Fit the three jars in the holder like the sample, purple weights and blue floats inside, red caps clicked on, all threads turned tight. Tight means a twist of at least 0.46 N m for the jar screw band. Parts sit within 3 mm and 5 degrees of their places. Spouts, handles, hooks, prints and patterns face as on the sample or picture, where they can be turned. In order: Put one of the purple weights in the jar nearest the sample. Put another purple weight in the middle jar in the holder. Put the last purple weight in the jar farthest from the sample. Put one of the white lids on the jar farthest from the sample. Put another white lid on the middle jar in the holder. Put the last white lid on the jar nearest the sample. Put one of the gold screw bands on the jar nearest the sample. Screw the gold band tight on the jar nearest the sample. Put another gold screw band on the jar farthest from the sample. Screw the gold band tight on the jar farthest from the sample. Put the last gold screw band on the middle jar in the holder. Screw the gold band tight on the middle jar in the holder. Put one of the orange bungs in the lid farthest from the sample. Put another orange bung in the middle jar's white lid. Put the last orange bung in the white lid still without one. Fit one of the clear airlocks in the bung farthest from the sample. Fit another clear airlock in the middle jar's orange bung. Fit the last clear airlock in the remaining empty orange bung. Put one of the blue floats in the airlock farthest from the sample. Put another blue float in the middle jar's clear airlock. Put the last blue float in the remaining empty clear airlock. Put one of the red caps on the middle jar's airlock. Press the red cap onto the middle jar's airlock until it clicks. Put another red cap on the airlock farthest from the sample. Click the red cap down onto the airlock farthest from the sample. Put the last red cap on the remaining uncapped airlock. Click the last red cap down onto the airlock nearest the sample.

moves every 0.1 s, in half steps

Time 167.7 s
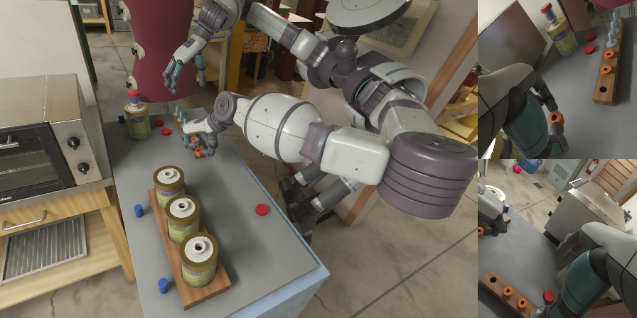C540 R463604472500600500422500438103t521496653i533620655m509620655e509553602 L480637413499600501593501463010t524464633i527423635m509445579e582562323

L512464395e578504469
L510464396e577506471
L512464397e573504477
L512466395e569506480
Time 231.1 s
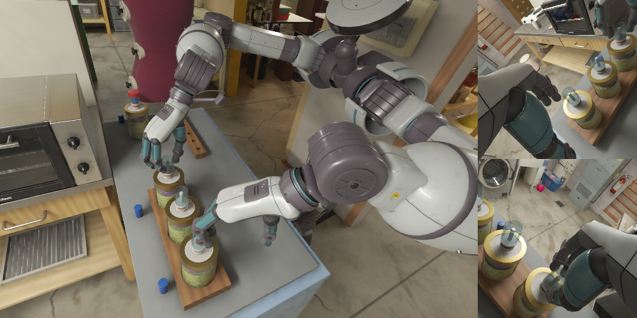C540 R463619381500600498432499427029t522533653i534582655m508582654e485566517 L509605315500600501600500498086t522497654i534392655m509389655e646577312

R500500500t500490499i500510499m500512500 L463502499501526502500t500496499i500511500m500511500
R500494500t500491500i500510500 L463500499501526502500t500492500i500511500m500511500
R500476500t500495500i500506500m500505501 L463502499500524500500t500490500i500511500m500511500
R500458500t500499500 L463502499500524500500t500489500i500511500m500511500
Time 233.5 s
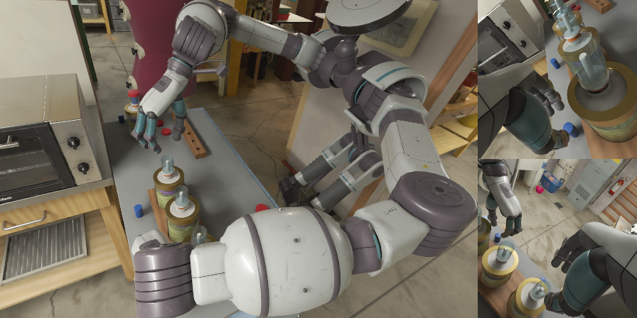C540 R462601381501600499432500427047t522524653i534591655m509592655e487555516 L471644314500600500560500420036t522470653i534414655m509414654e590580318

hold
hold
L500514500
L498530501
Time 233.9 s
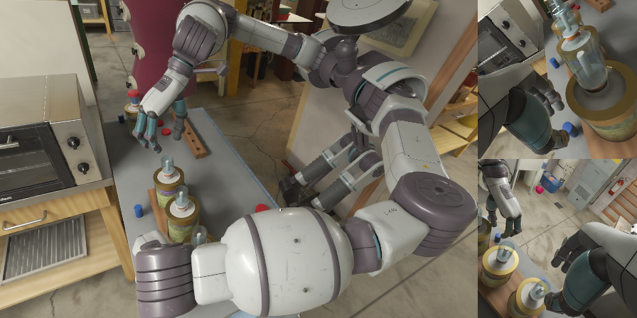C540 R463601381501600499432500427047t522524653i534591655m509592655e487555516 L471645314500600500561500420036t522470653i534414655m509414654e590581318

L499540503
L501542502i500503500m500502500
L500534500t500496500i500506500m500505500
L500524500i500506500e498504501
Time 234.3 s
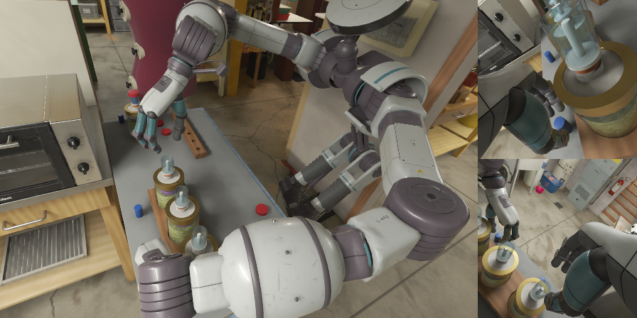C540 R462601381501600499432500427047t522524653i534591655m509592655e487555516 L471654314500600500561500420031t522468653i534418655m509417654e590585318

L500512500i500506500m500505500
Lt499497500i500506500m500505500
Lt499497500i500506499m500505500
Lt500497500i500506499m500505500
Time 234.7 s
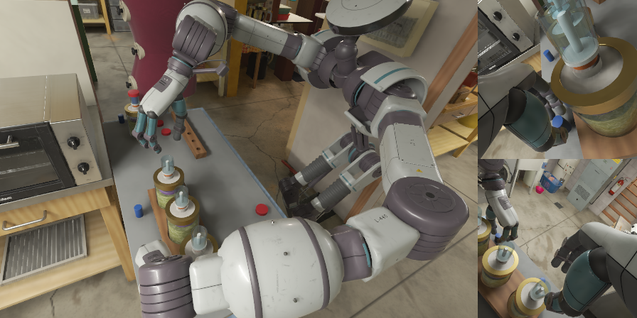C540 R463601381501600499432500427047t522524653i534591655m509592655e487556516 L471654314500600500561500420020t521464653i534425654m509423654e590584318

Lt500496500i500506500m500505500
Lt500496500m500505500
Lt500501500i500499500m500505500
Lt500498499i499502499m500501499
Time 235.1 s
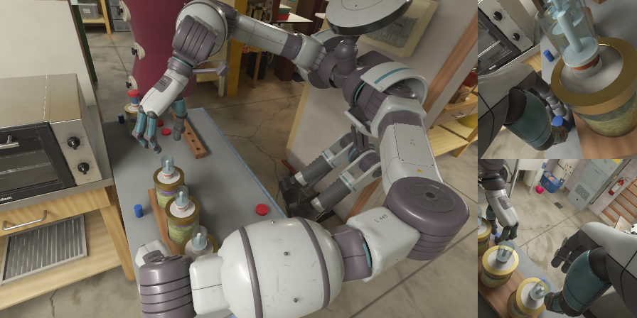C540 R463601381501600499432500427047t522524653i534591655m509592655e487556516 L471654314500600500561500420016t521464653i534428655m509427655e590584318

Lt501494499i499503499m500501499
Lt501491498i499504499m500501499
hold
Li500505499m500503499
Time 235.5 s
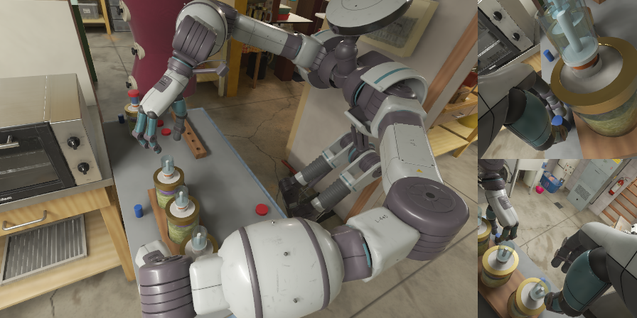C540 R463601381501600499432500427047t522524653i534591655m509592655e487556516 L471654314500600500561500420015t521462653i534428655m509426655e590584318

hold
hold
L500486500
L500470500
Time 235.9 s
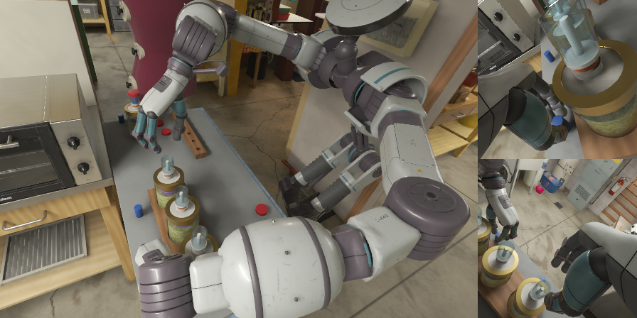C540 R462601381501600499432500427047t522524653i534591655m509592655e487556516 L471654314500600500561500420014t521462653i534429655m509427654e590584318

L500450500
L503434501
L505418502e510464498
L510406505t501493498e514462497
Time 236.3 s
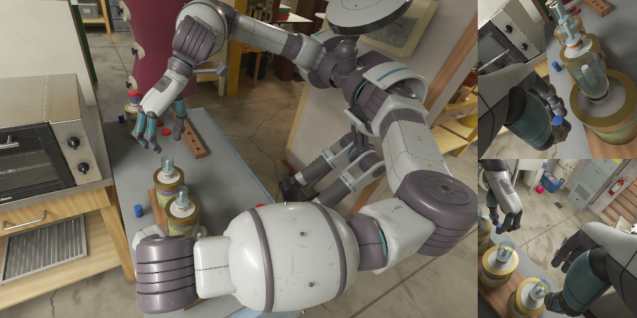C540 R462601381501600499432500427047t522524653i534591655m509592655e487555516 L472637314499600500561500420014t521462653i534429655m509427654e591579318

L514396508t501492498i498505498m499504498e516458496
L518396508t501491498
L521394509
L529400515e526466496
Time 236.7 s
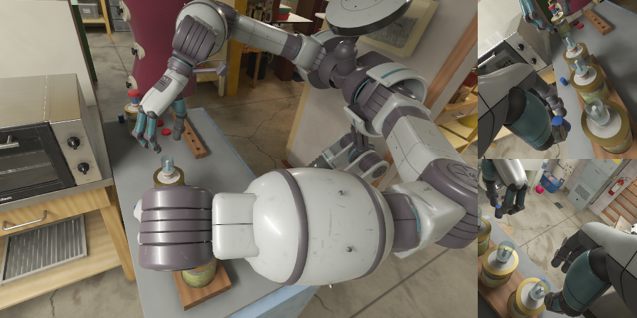C540 R462601381501600499432500427047t522524653i534591655m509592655e487556516 L475617316499600500561500420014t521462653i534429655m509427654e596571317

L539408517e534470494
L545418522e538478492
L549446522e543486490
L550472524
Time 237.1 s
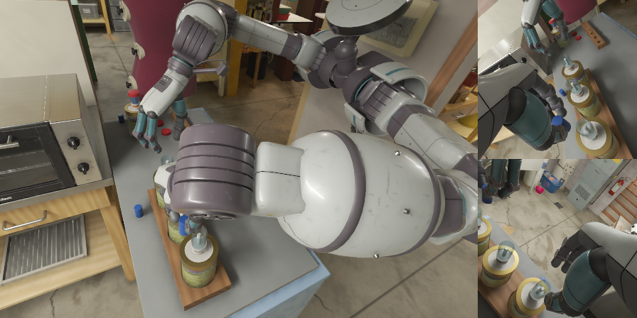C540 R463601381501600499432500427047t522524653i534591655m509592655e487556516 L486600321499600500561500420014t521462653i534429655m509427654e604566315

L539494519
L526504514
L513506506
hold
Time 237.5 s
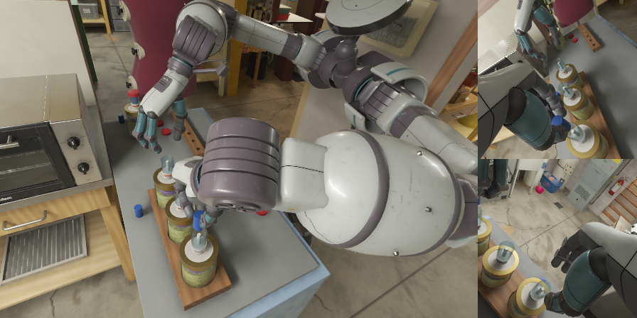C540 R463601381501600499432500427047t522524653i534591655m509592655e487556516 L491600324499600500561500420014t521462653i534429655m509427654e611567314

hold
hold
L501514502501500497500
L499528503500500496500
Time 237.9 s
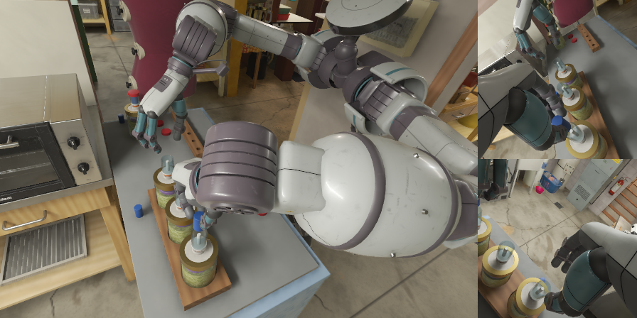C540 R463601381501600499432500427047t522524653i534591655m509592655e487556516 L491602324501600500561500420014t521462653i534429655m509427654e611568314

L498538501
L500542500
L502536499
L500526500t500493499i499504499m500502500
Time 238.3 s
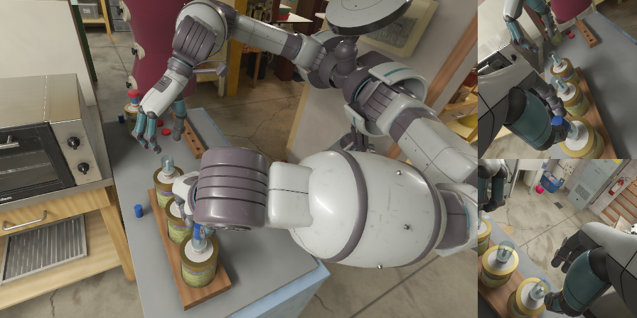C540 R462601381501600499432500427047t522524653i534591655m509592655e487556516 L491610324502600500561499420014t521462653i534429655m509427654e611571313

L500514500t500498500i500501500m500501500
Lt500501500i500499500m500500499
Lm500500499
Li500499500m500499500
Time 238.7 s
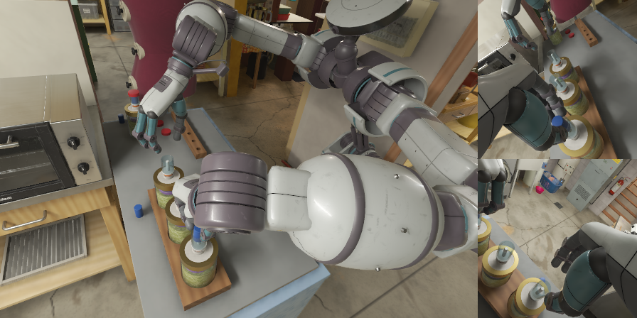C540 R462601381501600499432500427047t522524653i534591655m509592655e487556516 L491611324502600500561499420017t521464653i534427655m509426654e612571313

Lt500501500i500499500m500498501
Lt500503500i500497500m500496500
Lt501507500i500491500m500491500
Lt501505500i500490500
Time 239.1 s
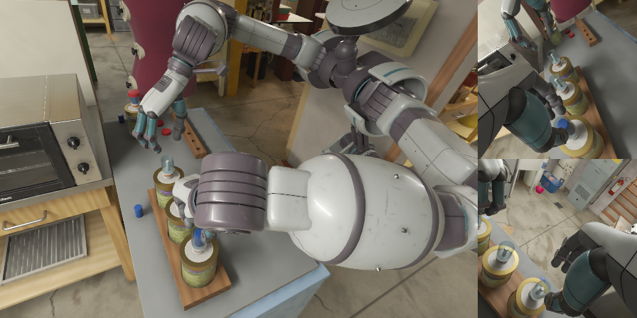C540 R463601381501600499432500427047t522524653i534591655m509592655e487556516 L491611324502600500561499420027t521468653i534422655m509420654e612571313

Lt500502500
Lt500499500
R499500503 Lt500498500
R497500520 L500498500e503492501
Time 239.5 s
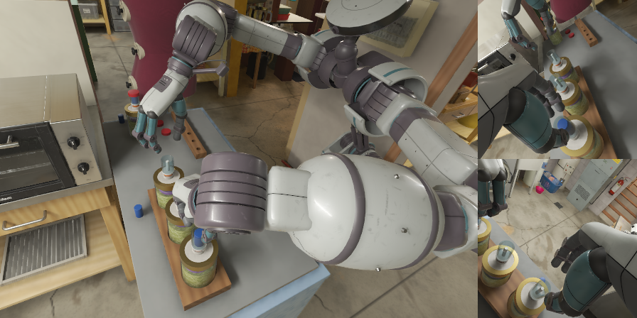C540 R462601381501600499432500427047t522524653i534591655m509592655e487556516 L491611324502600500561499420032t522469653i534416655m509417654e612571313

R496500540501500502500 L498492501
R492500563 L496474506
R491500578 L490464512500498500500
R488500592 L469474527500494500500
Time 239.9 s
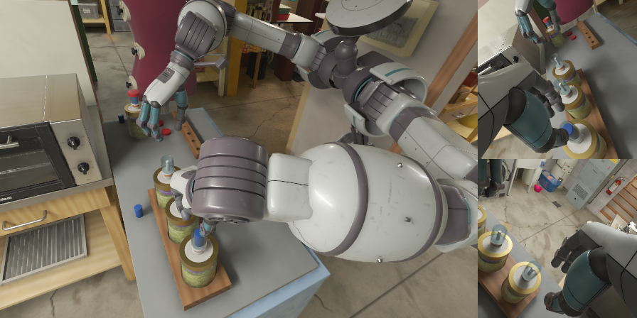C540 R461601394499600499432499427047t522524653i534591655m509592655e486556529 L490607325501600500561500421031t522468653i534416655m509417654e611569314

R487502601 L449490545500490500500t500501500i500499500m500498500
R484504604 L432506558500486500500t500502500i500498500m500497500e457488512
R484504606 L424514565501484502500e452486514
R486502606502500499500 L426526564499486503500t500502500e450492515
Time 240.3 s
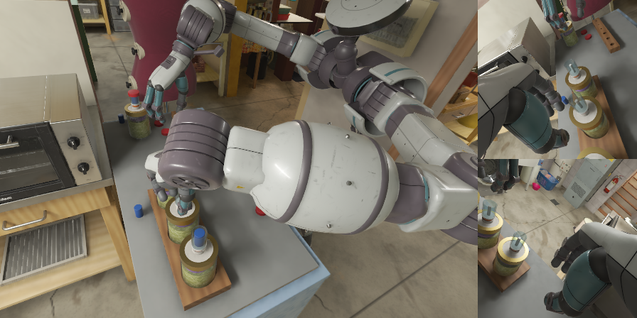C540 R458601419499600499432499427047t522524653i534591655m509592655e487558550 L474607338501600501569500428035t521470653i534415655m509414654e601566316

R488502605 L429540561499486503500e450500515
R488500603 L434554557499486503500e450506515
R488502603 L438564556501488502500e454508515
R486504604502500499500 L439568553501488502500
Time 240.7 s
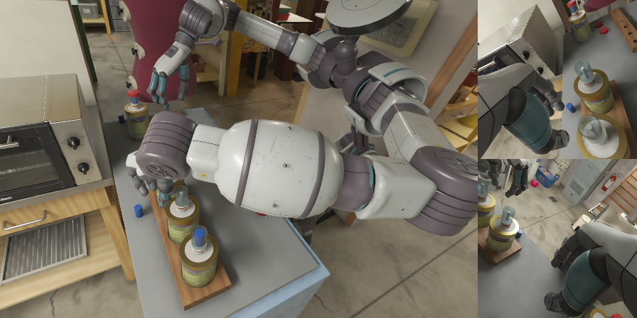C540 R455602441499600499432499427047t522524653i534591655m509592655e492561572 L460619350501600501576500435036t521470653i534414655m509414654e589567320

R486502606 L439568553499488503500
R486504606e539510588 L441572552499488503500
R486500606502500499500 L443570552499488503500e448516522
R488500603 L449566545501488502500e453510522
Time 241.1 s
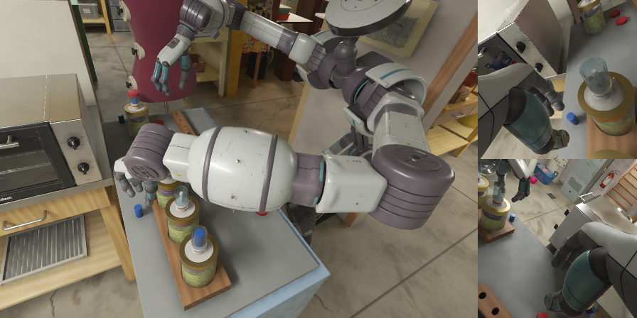C540 R452602464499600500432499427047t522524653i534591655m509592655e500564591 L447633361501600500581500442036t521470653i534414655m509414654e578571324

R489498600 L455554538500490504500e456508521
R488506594502500499500 L468554529499492503500e470514516
R489502583e539518558 L475540520e476512511
R492506565 L486522509501498502500
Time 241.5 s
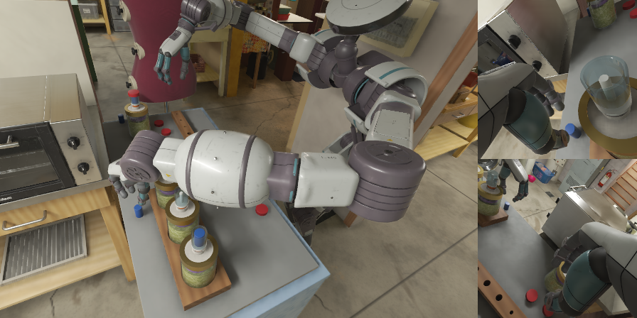C540 R450603484499600500432499426047t522524653i534591655m509592655e510567607 L440643367500600500584500445036t521470653i534414655m509414654e570572328

R495516549
R496504523
R500502506
hold
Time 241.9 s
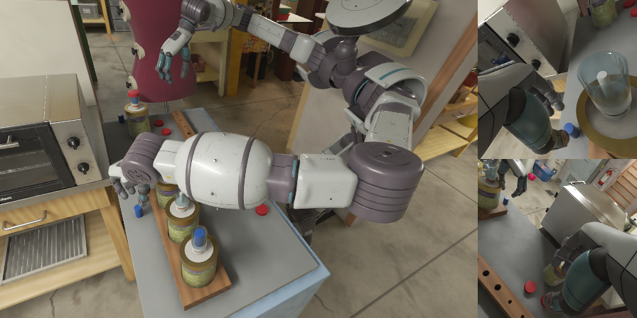C540 R449604488499600500432500426047t522524653i534591655m509592655e513569611 L440643367499600500584501446036t521470653i534414655m509414654e570573328

hold
L501516502
L501530502
L502540499
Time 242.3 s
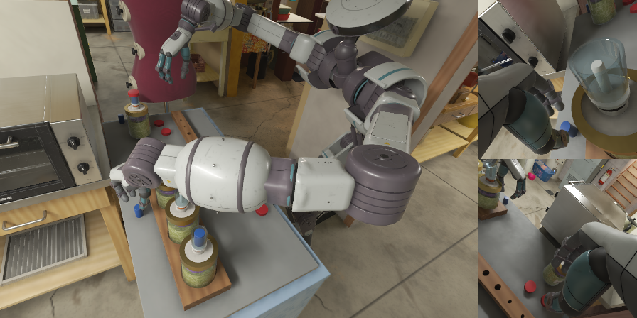C540 R449604489499600500432500426047t522524653i534591655m509592655e513569611 L440647367499600500584501446036t521470653i534414655m509414654e570575328

L502540499t500498500i500503500m500501500
L502536499t500494500i500507500m500505500
L500524500
L501512502t500495500i500507499m500505500e498500501
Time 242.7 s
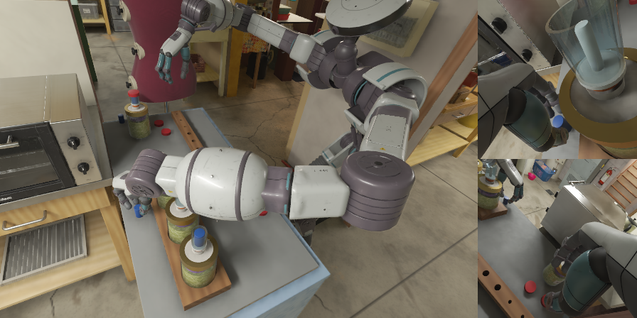C540 R449604488499600500432500426047t522524653i534591655m509592655e513569611 L441654367499600500584501446025t522465653i534421655m509418654e569578328

L501504502t500496500i500507499m500505500e496496501
Lt500496500i500506500m500505500e498498501
Lt500496500i500504500m500505500
Lt499500500i499500500m500505500
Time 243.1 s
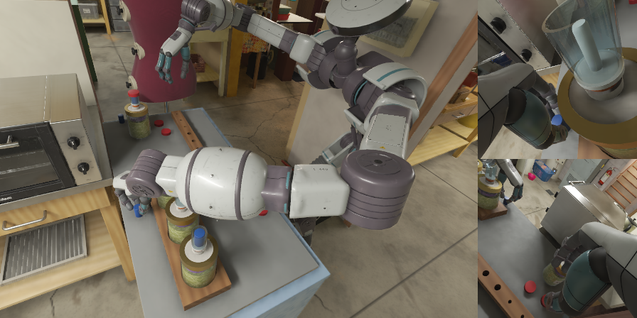C540 R449604488499600500432500426047t522524653i534591655m509592655e513569611 L441654367499600500584501446016t521462654i534426655m509424654e569578328

Lt500501500i500499500m500505500
Lt500499500i500501500m501500500
Lt501494498i500503499m500500499
Lt501491498i499504499m500500499
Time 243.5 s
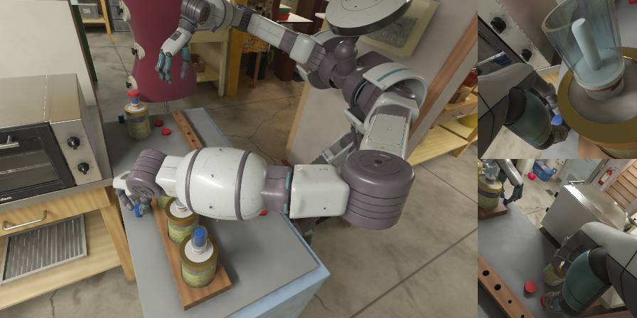C540 R449604488499600500432500426047t522524653i534591655m509592655e513569611 L441654367499600500584501446016t522462653i534426655m509425655e569578328

Lt500494499i500503499
Lt500495499m500502499
Lt500494499i499504499m500503499
hold
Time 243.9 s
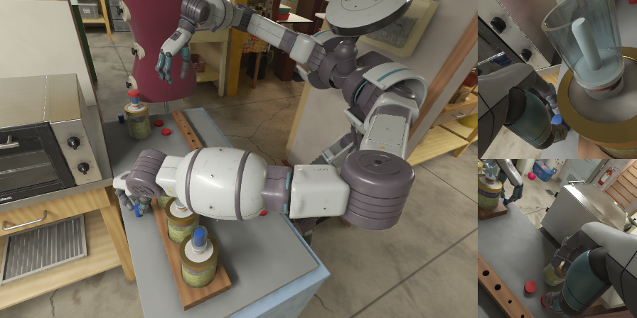C540 R449604488499600500432500426047t522524653i534591655m509592655e513569611 L441654367499600500584501446014t521461653i534427655m509425654e569578328

Lt501493498i499504499
L500498500m500503499
L500486500
L500472500
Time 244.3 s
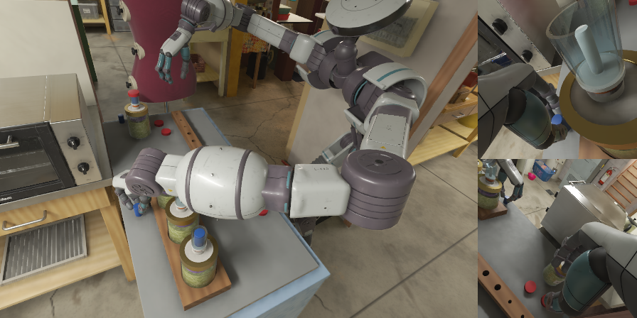C540 R449604488499600500432500426047t522524653i534591655m509592655e513569611 L440653367499600500584501446014t521460653i534427655m509425654e569578328

L500454500i499505499
L504440499t501492498e506472498
Re500496500 L516426492e524462489
L533420485i499505498m500504498e537466484
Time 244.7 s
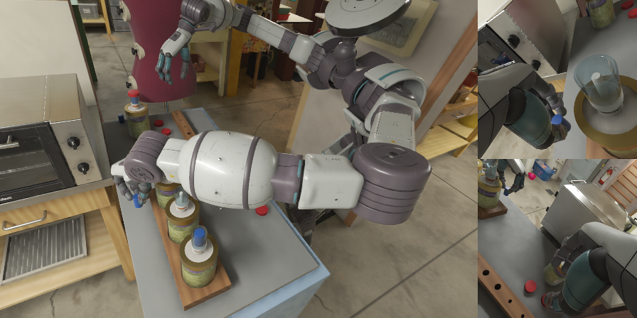C540 R449604489499600500432500426047t522524653i534591655m509592655e513570611 L443639366499600500584501446014t521460653i534427655m509425654e572572327

L545412479e550462479
L557422476t501491498
L557418474
L553412476
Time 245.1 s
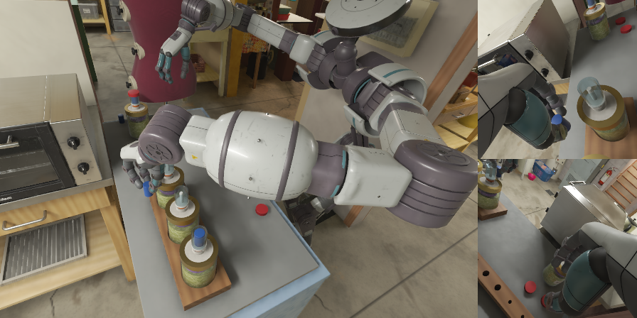C540 R449604488499600500432500426047t522524653i534591655m509592655e513569611 L454621361499600500584501446014t521461653i534427655m509425654e584566322

L555416475e556470483
L555418475
L555422477
L555434477
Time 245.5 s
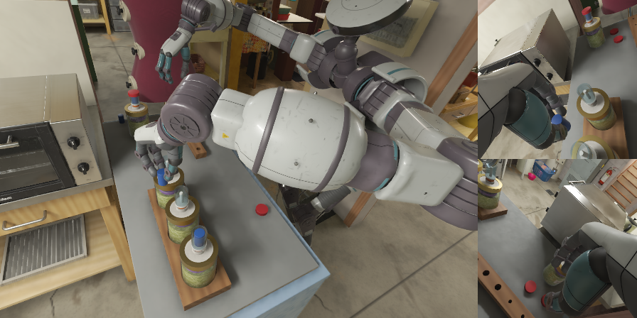C540 R449604489499600500432500426047t522524653i534591655m509592655e513569611 L467604356499600500584501446014t521461653i534427655m509425654e596561319

L553456476
L549480477
L538498481e537504490
L525506488e528500494
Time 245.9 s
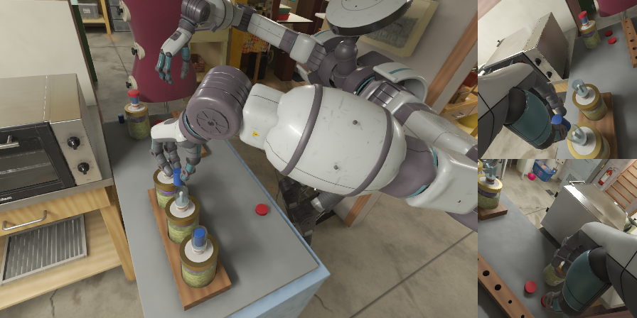C540 R449604488499600500432500426047t522524653i534591655m509592655e513569611 L476600352499600500584501446014t521461653i534427655m509425654e605562316

L513506495
L504502499499502498500
L500500500
L498500501
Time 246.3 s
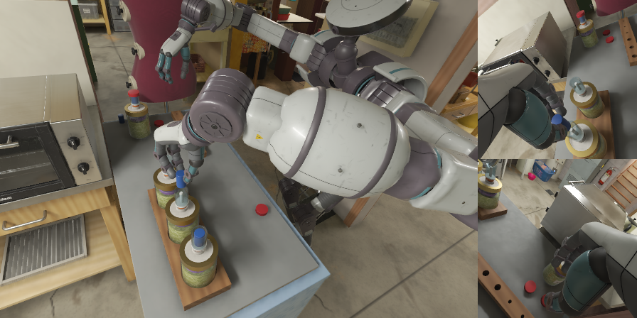C540 R449604488499600500432500426047t522524653i534591655m509592655e513569611 L477600352500600500584500445014t521461653i534427655m509425654e607562315

hold
hold
L500512500501500502500
L498526501
L498536501
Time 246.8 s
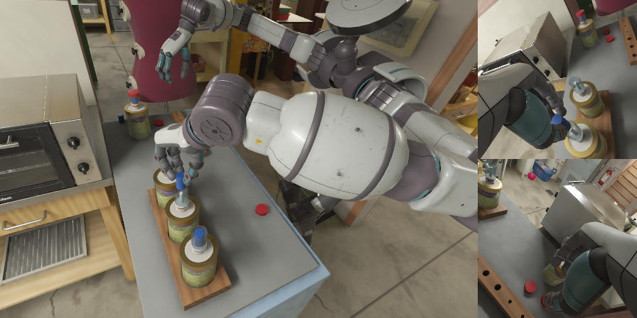C540 R449604488499600500432500426047t522524653i534591655m509592655e513569611 L477603352499600501584501445014t521461653i534427655m509425654e607563315

L498540501
L499534498
L502524499t501493499i499504499m499503500
L502512499t500498500i500501500m500501500
